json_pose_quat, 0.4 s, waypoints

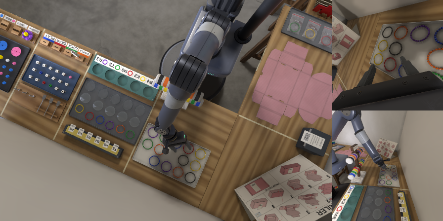R 595 111 91, 32 62 -71, 57 -73 -38, 72. Base. Camera 512 -11 1108, -6 -4 -100, -41 91 -1
{"arm": {"position": [0.595, 0.111, 0.091], "rotation": [0.280, -0.895, -0.237, -0.255], "gripper": 0.072}, "base": [0.000, 0.000, 0.000]}

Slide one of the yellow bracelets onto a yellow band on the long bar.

{"arm": {"position": [0.657, 0.226, 0.051], "rotation": [0.143, -0.854, -0.398, -0.304]}}
